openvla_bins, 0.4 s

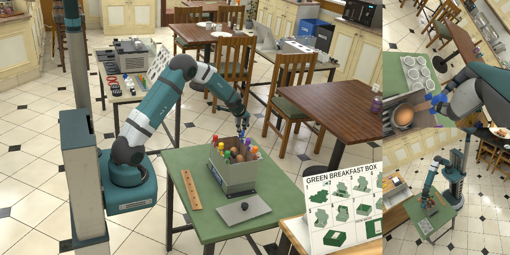R 246 19 1605, 3 89 45, 64 -36 67, 9, tips 15 29 124, 16 60 125, 7 45 63. Base. Camera 1033, 5 -86 -51

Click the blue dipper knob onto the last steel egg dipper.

127 136 132 128 128 128 0 128 128 128 128 128 128 128 128 128 128 128 128
